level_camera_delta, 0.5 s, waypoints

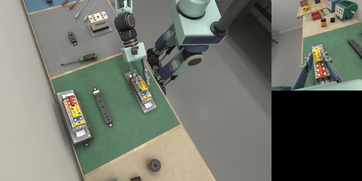R 95 698 338, 34 64 -69, -90 0 -45, 32. Base. Camera 803, 8 92 39, 100 -9 0

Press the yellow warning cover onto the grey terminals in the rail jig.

R499508500499500500488 B500500500
